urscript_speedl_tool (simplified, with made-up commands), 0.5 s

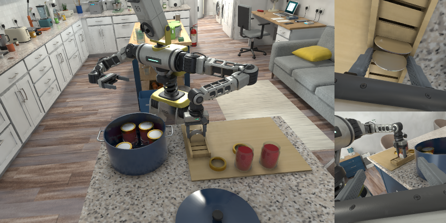R -296 534 1190, 87 0 -49, -49 -1 -87, 104. L 96 699 900, 0 100 0, -100 0 -6, 66. Base. Camera 1664, -3 53 85, 100 7 0

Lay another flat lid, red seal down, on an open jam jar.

right: speedl(in_tool([0.000, 0.000, 0.000, 0.00, 0.00, 0.00]), a=5)
right: rq_move(14)
left: speedl(in_tool([0.006, -0.001, -0.047, 0.00, 0.00, 0.00]), a=5)
left: rq_move(111)
set_base([0.000, 0.000, 0.000])
